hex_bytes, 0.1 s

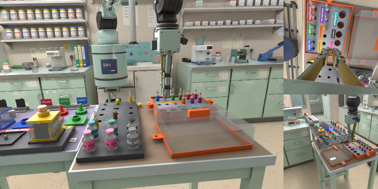R 95 202 723, -1 100 -1, 8 -1 -100, 15. Base. Camera 306, -1 29 96, 100 3 0

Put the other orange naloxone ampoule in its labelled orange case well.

8C277D824800800800F00800800800
